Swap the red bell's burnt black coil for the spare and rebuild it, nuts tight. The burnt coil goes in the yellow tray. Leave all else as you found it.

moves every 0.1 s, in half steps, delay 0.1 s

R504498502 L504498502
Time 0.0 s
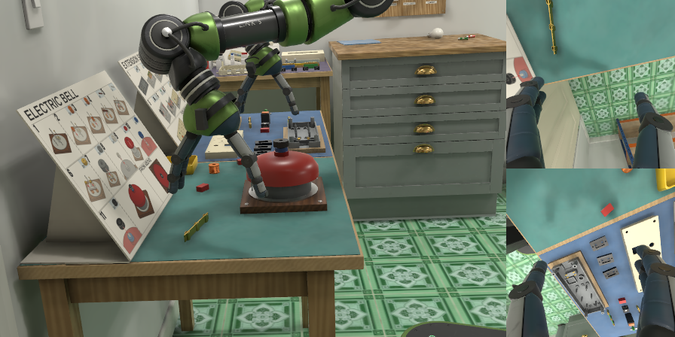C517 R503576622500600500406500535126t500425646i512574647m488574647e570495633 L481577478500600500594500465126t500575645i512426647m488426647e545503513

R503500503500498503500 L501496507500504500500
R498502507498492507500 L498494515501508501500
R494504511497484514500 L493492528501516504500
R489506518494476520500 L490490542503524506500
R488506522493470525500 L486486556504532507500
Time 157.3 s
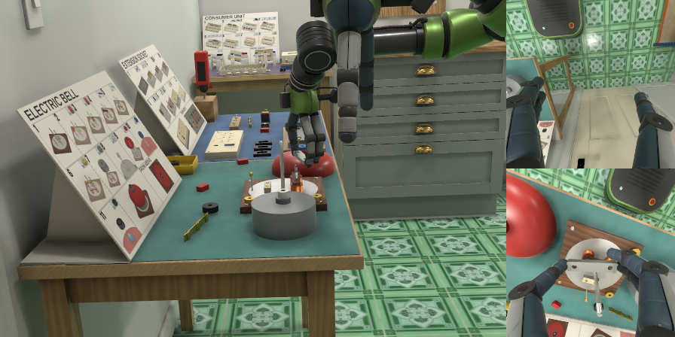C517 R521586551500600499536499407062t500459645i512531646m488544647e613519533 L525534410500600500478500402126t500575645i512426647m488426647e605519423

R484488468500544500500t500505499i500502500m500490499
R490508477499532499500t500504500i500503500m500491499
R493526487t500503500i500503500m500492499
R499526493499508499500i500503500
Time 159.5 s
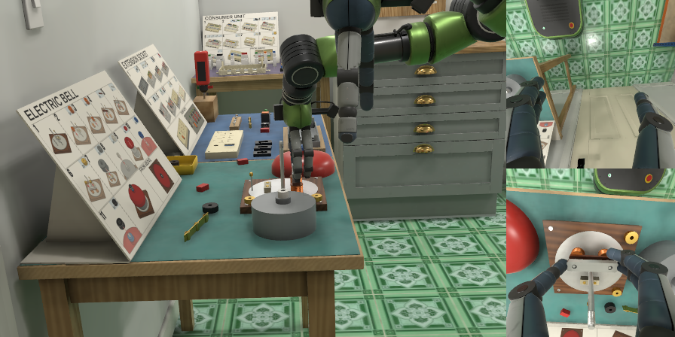C517 R518592545500600499511499401062t500459645i512531646m488544647e605519533 L525534410500600500478500402126t500575645i512426647m488426647e605519423

R501518501t500505500i500501500m500489499
R500516500t500508499i500497499m500487499
R500510500t500511499i500495499m500485499
hold
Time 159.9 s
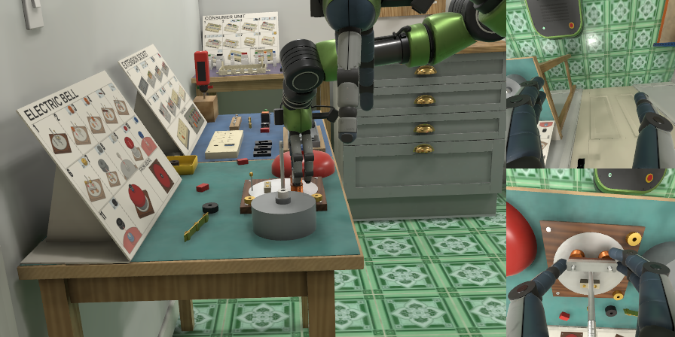C517 R518594545500600499511499401064t500458645i512534646m488544647e604519533 L525534410500600500478500402126t500575645i512426647m488426647e605519423

R503504500t500510499i500498500m500488499
Rt500507499i500501500m500490499
Rt500505500i500503501m500491500
Rt500504500i500504501m500492500
Rt500502500i500501500m500496500
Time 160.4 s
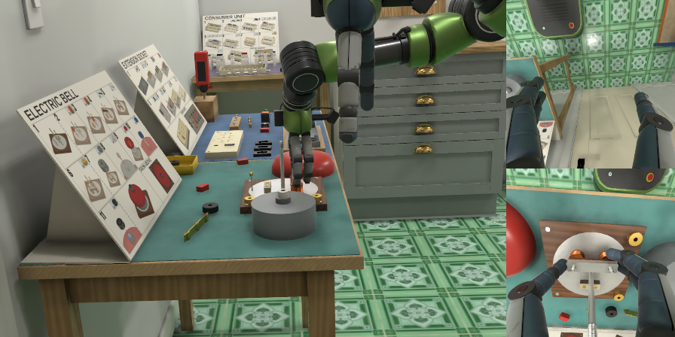C517 R518595545499600499511499401062t500459645i512531646m488544646e604519533 L525534410500600500478500402126t500575645i512426647m488426647e605519423

Rt500501500i500498499m500499500
Rt500499500i500499499m500501500
Rt500498500i500501500m500503500
Rt500496500i500504500m500504500
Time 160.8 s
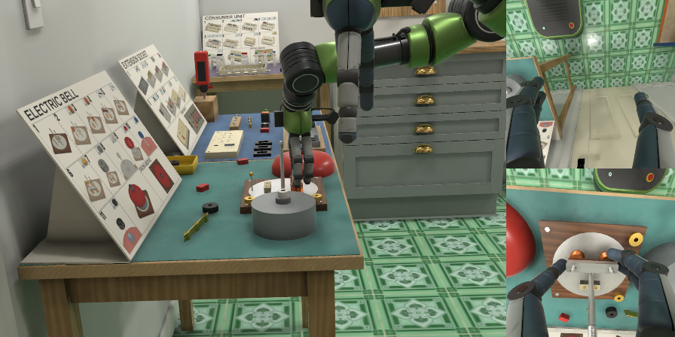C517 R518595545500600499511499401064t500457645i512531646m488545646e604519533 L525535409500600500478500402126t500575645i512426647m488426647e605519423

Rt500492500i500513501m500508500
Rt500491500i500518501m500508500
Rt500494500m500504500
Rm500499500
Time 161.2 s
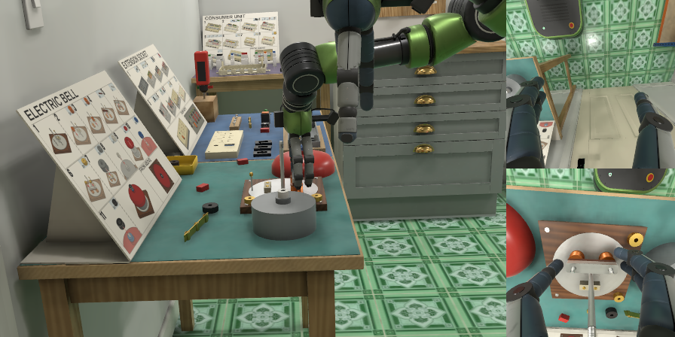C517 R518595545500600499511499401082t500449645i512545647m488553647e604519533 L525534410500600500478500402126t500575645i512426647m488426647e605519423

hold
R503494500i500502500
R503484500
R503474500
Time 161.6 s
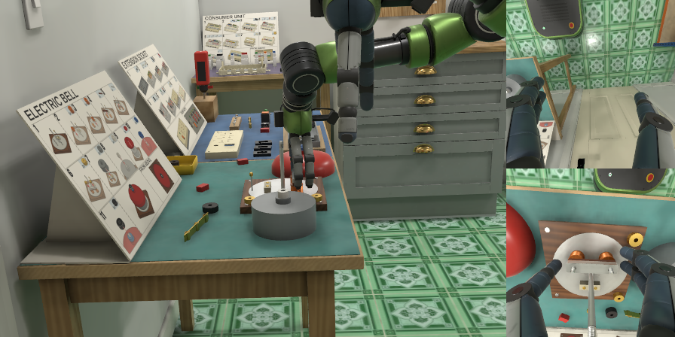C517 R518595545500600499511499401086t500448645i512550647m488551647e604519533 L525534410500600500478500402126t500575645i512426647m488426647e605519423

R500470500
R500474500
hold
R503492500
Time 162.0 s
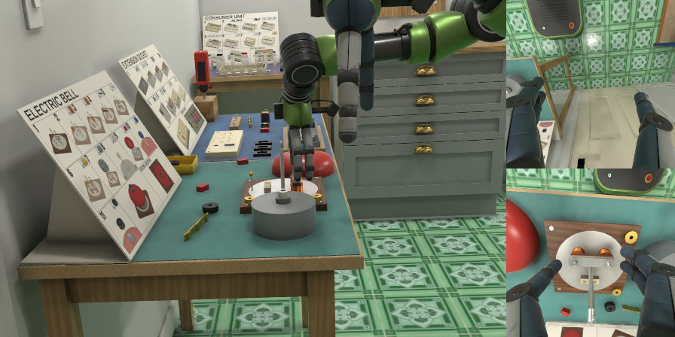C517 R518591545500600499511499401086t500448645i512551647m488551647e605519533 L525534410500600500478500402126t500575645i512426647m488426647e605519423

hold
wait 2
R503498494500504500500t500505500i500496500m500496500
R506498489500510500500t500513500i500489500m500488500
R509496478500522500500i500489500m500488500
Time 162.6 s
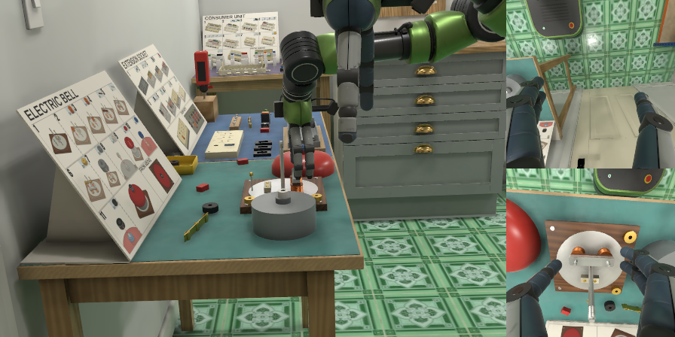C517 R518590545500600499510499401085t500449645i512550647m488551647e605519533 L525534410500600500478500402126t500575645i512426647m488426647e605519423

R514496471501532499500t500512500i500489500m500488500
R517496462501538499500t500512500i500488500m500488500
R519496461501542499500t500512500i500488500m500488500
R520496460500542500500t500512500i500488500m500488500
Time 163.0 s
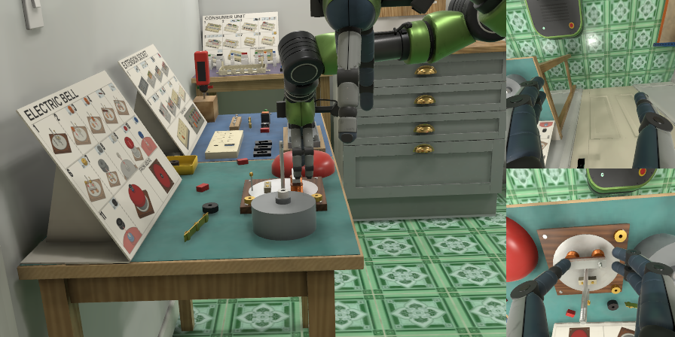C517 R520590541500600499496499400057t500464645i512538647m488537647e604519532 L525534410500600500478500402126t500575645i512426647m488426647e605519423

R519496461500542500500t500504499i500497499m500497499
R519496458500542500500t500517495i500487497m500487497
R519496458500544500500t500501500i500498500m500498500
R519498461501542499500t500514496i500488497m500489498
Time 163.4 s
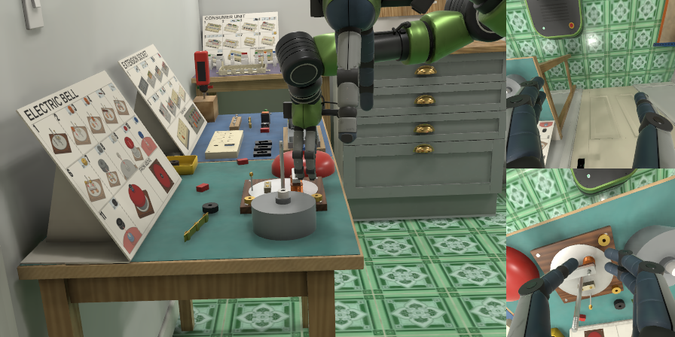C517 R523589534499600500472500404035t500475644i512527646m488527646e602519531 L525534410500600500478500402126t500575645i512426647m488426647e605519423

R516502467501540499500t500495502i500500501m500501501
R512512478499538499500t500496502m500501501
R508520488499536499500
R504524496499530499500i500502501
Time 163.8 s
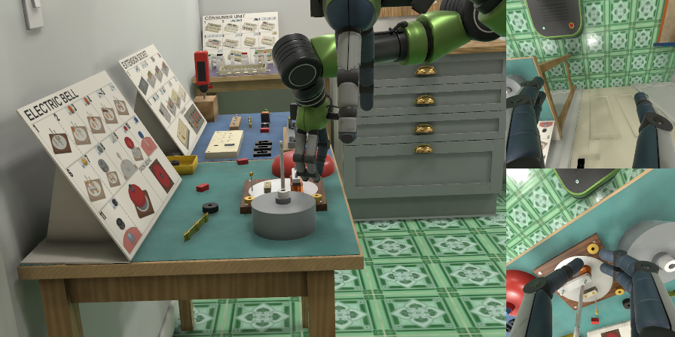C517 R525590529500600501451501413025t500479644i512521646m488522646e600518530 L525534409500600500478500402126t500575645i512426647m488426647e605519423

R503520497500524500500
R503512500
hold
hold
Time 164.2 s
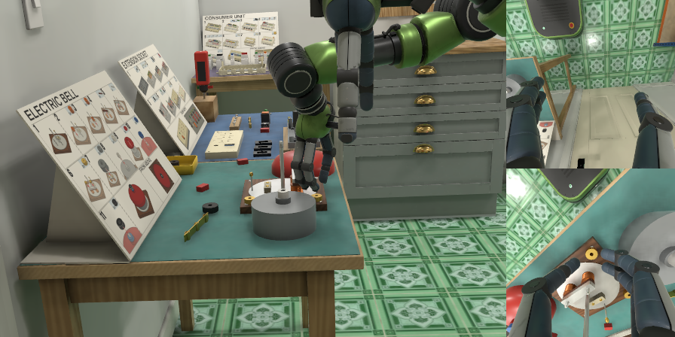C517 R525593528500600501439501421030t500476646i512523647m488523646e597518530 L525535410500600500478500402126t500575645i512426647m488426647e605519423

hold
R503514500
R503526500497500500500
R503536500
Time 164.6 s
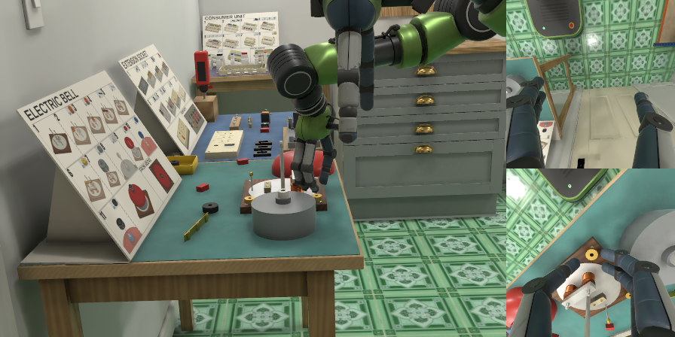C517 R525594528500600501438500421030t500476646i512523647m488523646e597518530 L525534409500600500478500402126t500575645i512426647m488426647e605519423

R501536499
R503526500
hold
hold
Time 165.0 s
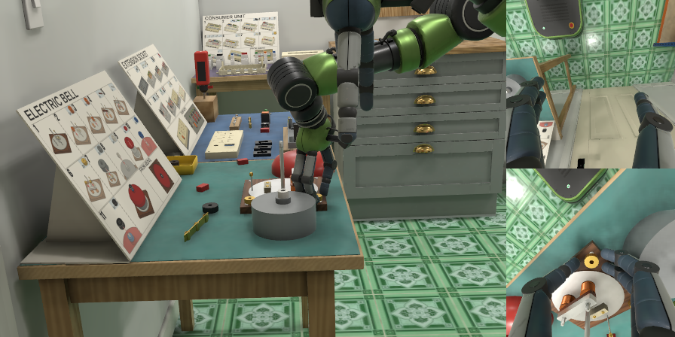C517 R525600528500600499438500422030t500476646i512523647m488523646e595517530 L525535410500600500478500402126t500575645i512426647m488426647e605519423

hold
Rt500504500i500496500m500496500
Rt500512500i500488500m500488500
hold
Rt500503499i500498499m500498499
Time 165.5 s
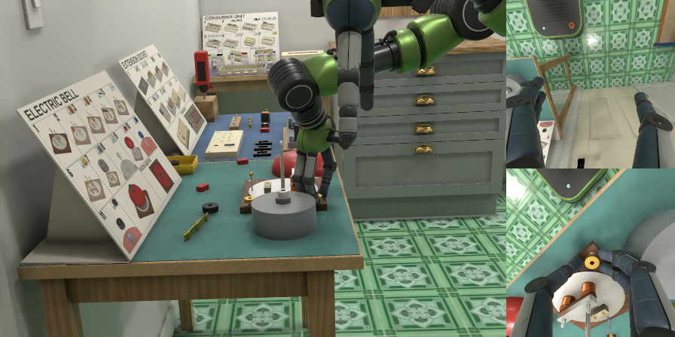C517 R526600528500600500438500422019t500482646i512517647m488518647e595517530 L525534409500600500478500402126t500575645i512426647m488426647e605519423

Rt500506497i500496498m500496498
Rt500510495i500493497m500493497
Rt500511495i500491497m500491497
Rt500509496m500491497
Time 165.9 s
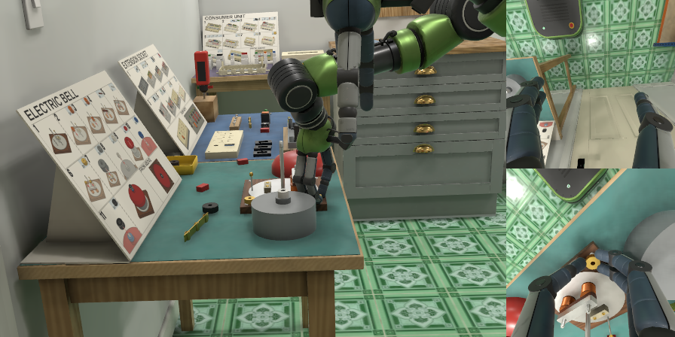C517 R526600528500600499438500422012t500486644i512514646m488516646e595517530 L525535409500600500478500402126t500575645i512426647m488426647e605519423

R501496501
R501482501t500508498m500490497
R501466501501498501500
R498454504501488501500
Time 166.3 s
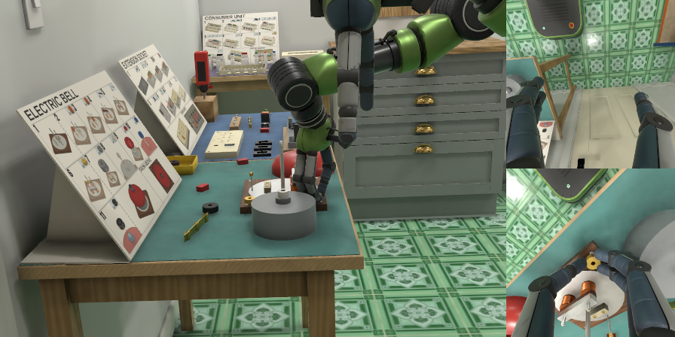C517 R525599528500600499438500422011t500486644i512514646m488515646e596518530 L525534409500600500478500402126t500575645i512426647m488426647e605519423

R494452508501478501500
R488458514500466500500
R485466519501458499500
R484472521501452499500
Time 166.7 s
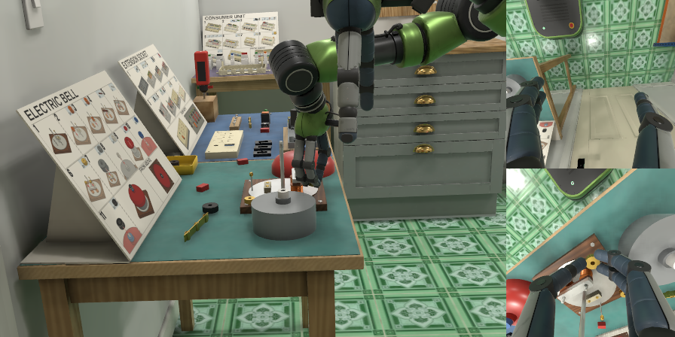C517 R524592529499600500448500414011t500486645i512513646m488515646e598518530 L525534409500600500478500402126t500575645i512426647m488426647e605519423

R484474521500450500500t500506498i500497499m500495498
R485478519500454500500
R487478518500458500500
R487478518501458501500m500494498
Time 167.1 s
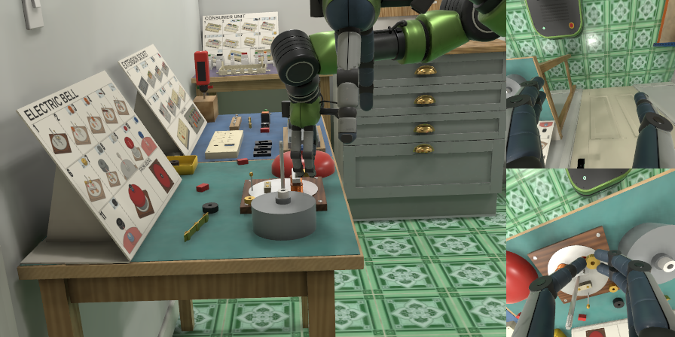C517 R521588533500600500473500404012t500486645i512514646m488515646e600518531 L525535410500600500478500402126t500575645i512426647m488426647e605519423

R485478519501456501500
R486476521501452501500
R485476522500452500500
R485480519500454500500
